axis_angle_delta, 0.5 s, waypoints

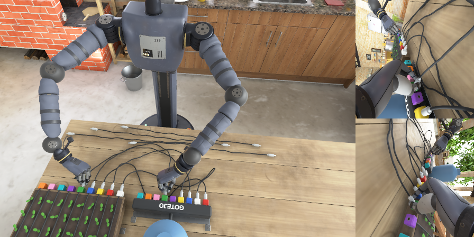R 681 -232 49, 52 4 -85, -6 100 1, 1, tips 17 36 124, 16 58 126, 7 45 63, -10 43 56, -22 42 51. L 662 146 49, 52 3 -85, -7 100 0, 1, tips 17 -37 124, 16 -59 126, 7 -45 63, -10 -43 56, -22 -42 51. Base. Camera 971 241 990, -61 -8 -79, -14 99 1

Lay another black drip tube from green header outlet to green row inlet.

right position: -1.0 -0.2 -0.3; rotation: -0.38 -0.63 -0.68 0.4; gripper: 1.1; thumb: -0.1 -0.7 0.0; index: 0.0 0.8 -0.1; middle: 0.0 0.1 0.3; ring: 0.0 -0.2 0.3; little: 0.1 -0.2 0.2
left position: -1.0 0.1 -0.4; rotation: 0.14 -0.69 0.71 0.4; gripper: 1.0; thumb: -0.1 0.8 0.0; index: -0.1 -0.8 -0.1; middle: 0.0 0.2 0.3; ring: 0.0 0.1 0.2; little: 0.1 0.2 0.2
base: 0.0 0.0 0.0
